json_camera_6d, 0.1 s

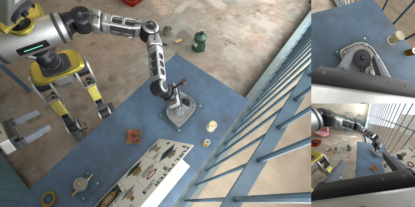R -385 56 632, 71 -47 52, 69 37 -62, 110. L 146 -7 945, 63 28 72, 13 88 -46, 54. Base. Camera 905, 1 -46 -89
{"right": {"position": [-0.385, 0.056, 0.632], "rotation": [-0.095, -0.804, -0.587, 0.693, 0.370, -0.619], "gripper": 0.110}, "left": {"position": [0.146, -0.007, 0.945], "rotation": [0.764, -0.380, -0.521, 0.128, 0.881, -0.455], "gripper": 0.054}, "base": [0.000, 0.000, 0.000]}

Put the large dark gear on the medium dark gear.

{"right": {"position": [-0.384, 0.056, 0.632], "rotation": [-0.095, -0.804, -0.587, 0.693, 0.370, -0.619], "gripper": 0.110}, "left": {"position": [0.145, -0.007, 0.946], "rotation": [0.765, -0.379, -0.521, 0.127, 0.882, -0.455], "gripper": 0.069}, "base": [0.000, 0.000, 0.000]}
